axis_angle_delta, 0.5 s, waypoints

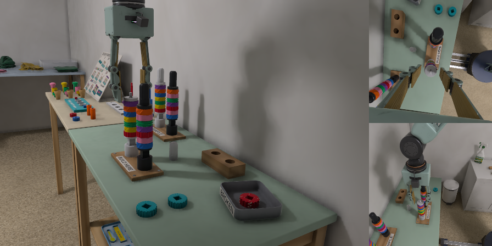R 864 -34 212, 1 0 -100, -100 -1 -1, 67. Camera 559 -885 377, 48 83 -27, 87 -49 3

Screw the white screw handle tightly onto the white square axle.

position: 7.2 -3.0 4.4; rotation: 0.34 0.63 -0.70 0.7; gripper: 5.1
